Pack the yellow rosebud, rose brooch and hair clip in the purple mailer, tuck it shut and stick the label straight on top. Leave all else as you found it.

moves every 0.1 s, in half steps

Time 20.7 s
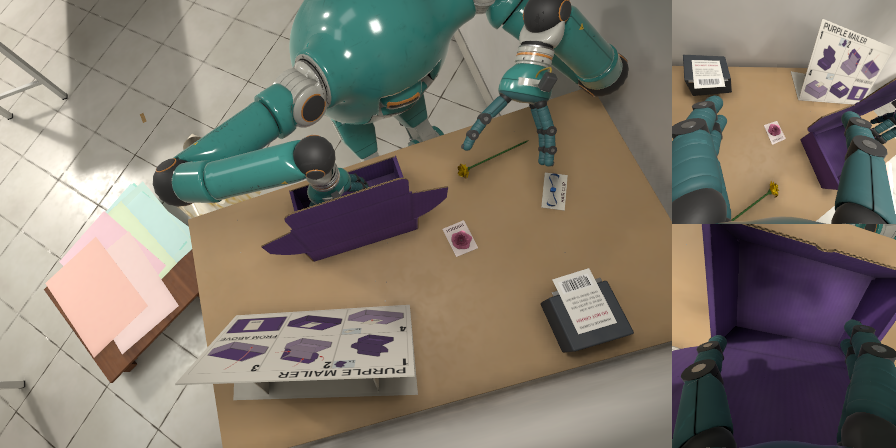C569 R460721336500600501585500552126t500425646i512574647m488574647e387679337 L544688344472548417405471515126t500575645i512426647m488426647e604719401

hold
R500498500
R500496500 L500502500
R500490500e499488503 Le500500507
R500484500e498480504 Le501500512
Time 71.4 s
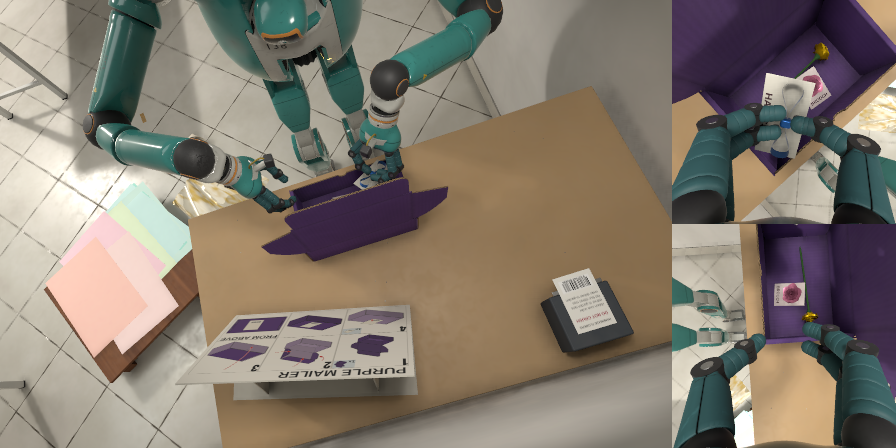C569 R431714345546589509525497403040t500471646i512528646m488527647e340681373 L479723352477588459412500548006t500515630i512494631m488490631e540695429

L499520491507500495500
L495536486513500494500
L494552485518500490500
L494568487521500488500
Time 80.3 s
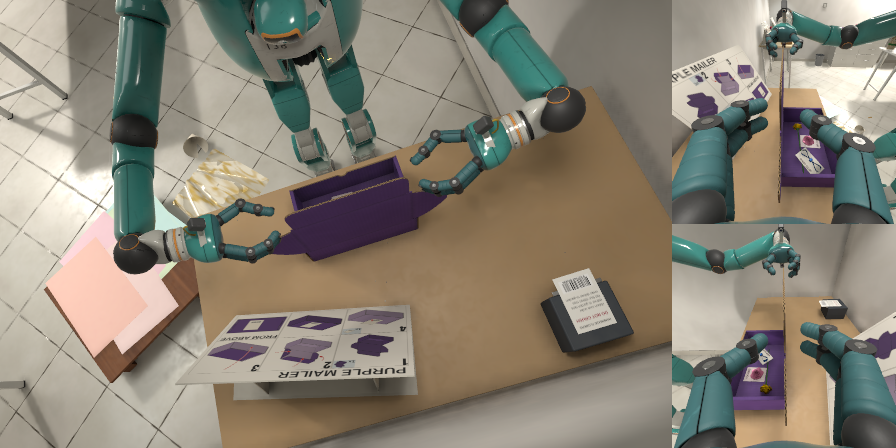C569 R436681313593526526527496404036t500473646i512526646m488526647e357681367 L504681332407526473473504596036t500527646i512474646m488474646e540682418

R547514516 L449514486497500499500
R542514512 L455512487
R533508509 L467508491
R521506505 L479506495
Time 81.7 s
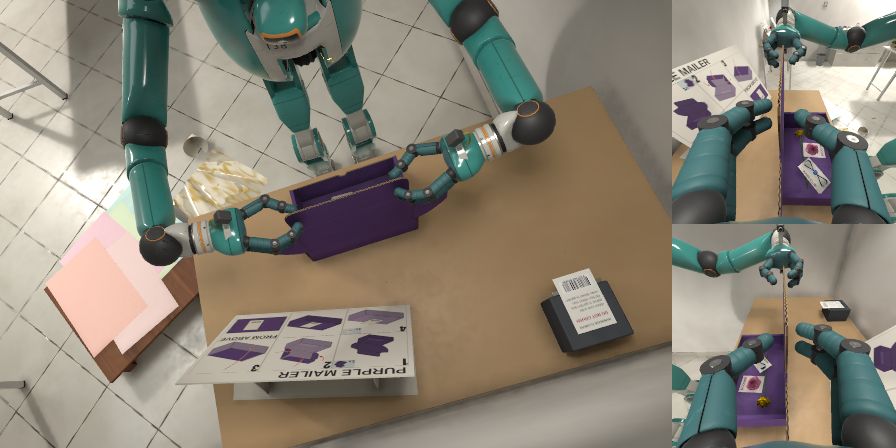C569 R445683316593526525527496404022t500481646i512520646m488519647e360685368 L495684329407526473473505596022t500519646i512480646m488480646e535686417

Rt500505500i500496500m500495500 Lt500495500i500504500m500504500
Rt500505500i500496500m500495500 Lt500495500i500504500m500504500
Rt500505500i500496500m500495500 Lt500495500i500504500m500504500
Rt500505500i500496500m500495500 Lt500495500i500504500m500504500
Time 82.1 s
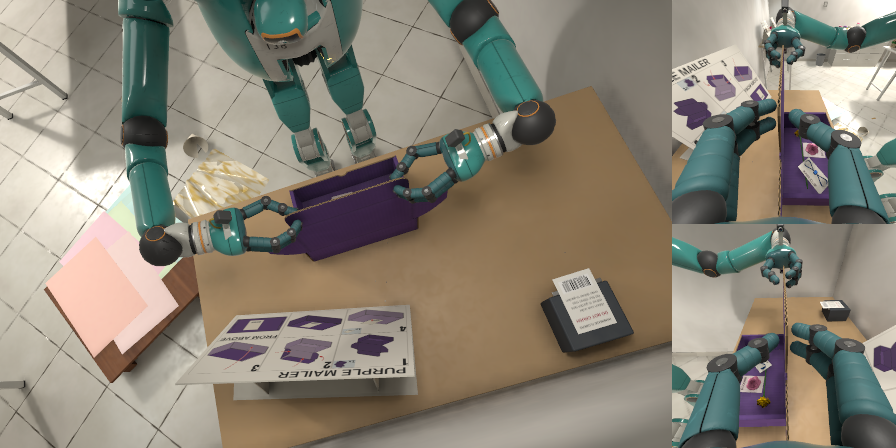C569 R445683316593526525527496404011t500487646i512516646m488513647e360685368 L495684329407526473473505596012t500513645i512484646m488484646e536686417

Rt500505500i500496500m500495500 Lt500495500i500504500m500504500
Rt500505500i500496500m500495500 Lt500495500i500504500m500504500
Rt500505500i500496500m500494500 Lt500495500i500505500m500504500
Rt500502500i500496500m500497500 Li500505500m500504500
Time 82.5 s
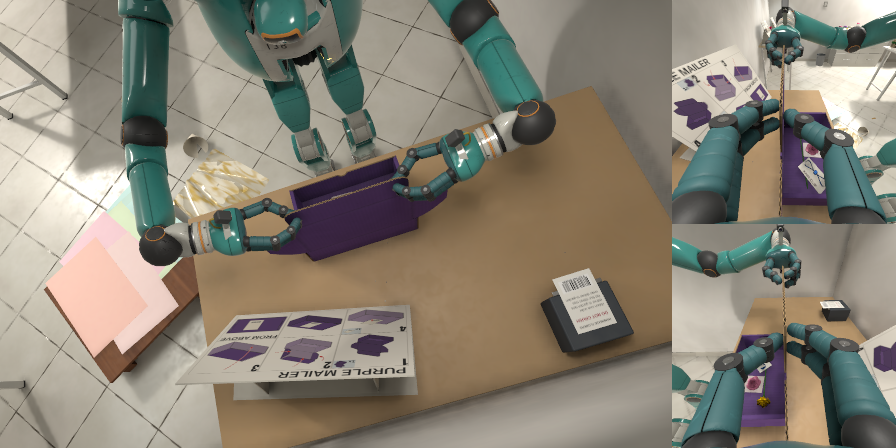C569 R445683316593526525527496404001t500492646i512511646m488509647e360685368 L495684329407526473473505596002t500507646i512488647m488489646e536686417

Rt500500499i500495500m500500499 Lt500499500i500499500m500504500
Rt500500499i500495500m500500499 Lt500496498i500503499m500502499
Rt500506498i500498499m500495498 Lt500489494i500508496m500507497
Rt500514494i500494496m500489496 Lt500482490i500514494m500512494
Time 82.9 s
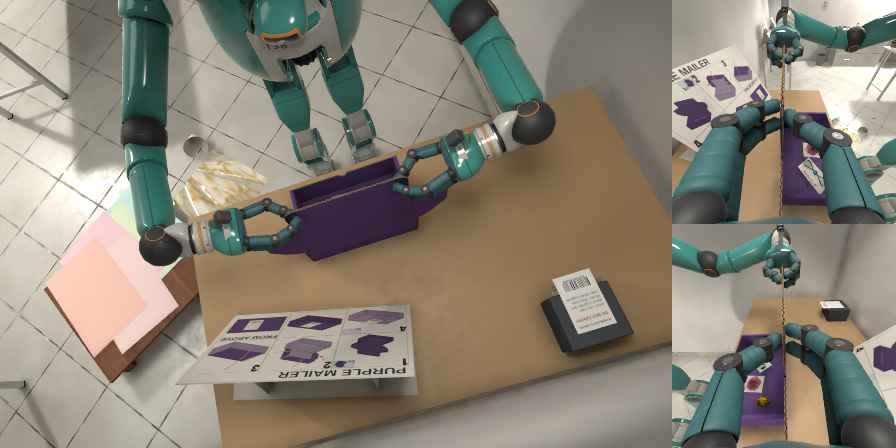C569 R445683316593526525527496404000t500492646i512509647m488508647e360685368 L495684329407526473473505596000t500506645i512490646m488491646e536686417

Rt500520491i500489494m500485494 Lt500481490i500515494m500513494
Rt500520489i500486493m500484492
R500500500t500519490 Lt500483491m500513494
Rm500483492
Li500515493
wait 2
R498500504493500497500 L499500503493500497500
R498502508485500496500 L498500508485500496500
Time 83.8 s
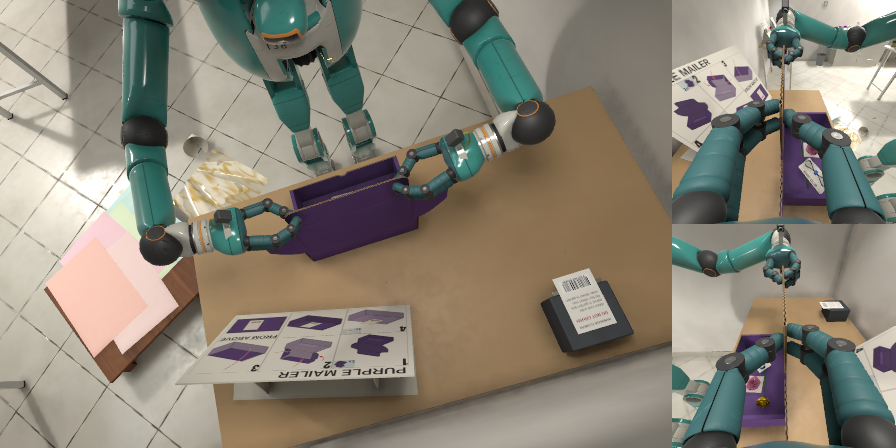C569 R445683316594526524527494404000t500494645i512509646m488507647e360685368 L495684330407526472473506596000t500505645i512490646m488491646e536686417

R496502515474500494500 L496502515474500494500
R495504518464500491500 L495504521464500491500
R494508523455500487500e469534529 L494508523455500487500
R494510526448498487500 L494510526448502487500
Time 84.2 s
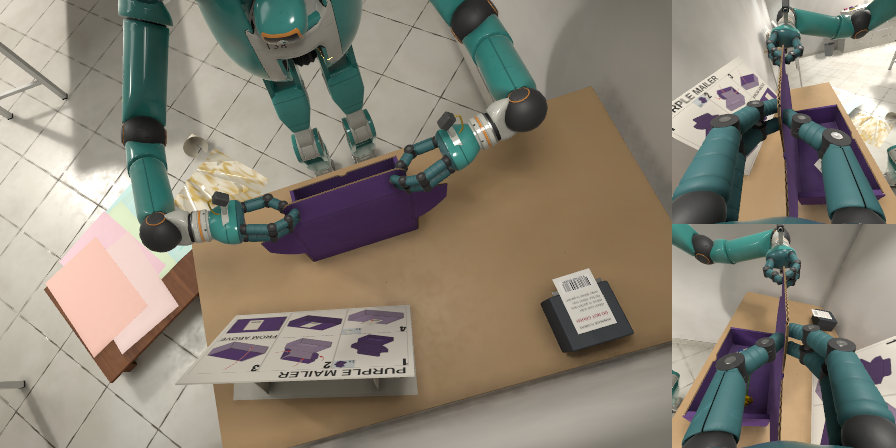C569 R444684320595524518525468408000t500494645i512509646m488507646e354691373 L494684333409525466474532591000t500505645i512489647m488492646e537693424

R492514527445498487500 L492514527445502487500
R493518525444500485500 L493516525444500485500
R494522523444500485500 L493520522444500485500
R495524521445500487500t500517490i500483492m500486493 L494522519445500484500i500518492m500510495
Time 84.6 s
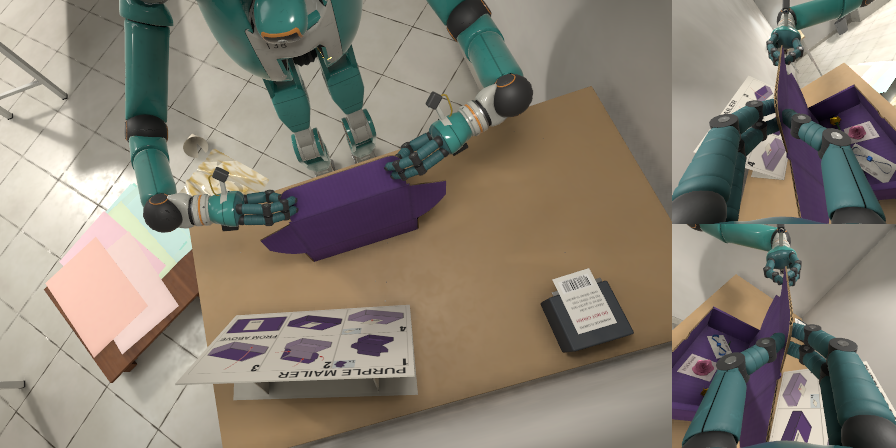C569 R442686326598518509519432429000t500494645i512511646m488506646e350700381 L492686339412518457480568571000t500505645i512488647m488492646e536703433

R495528518443498488500 L494524516445500484500
R496528515443498488500 L496524515444500485500
R496530515445500487500t500516491m500484492 L495526513444500485500
R495530513445500487500 L496524512444500485500
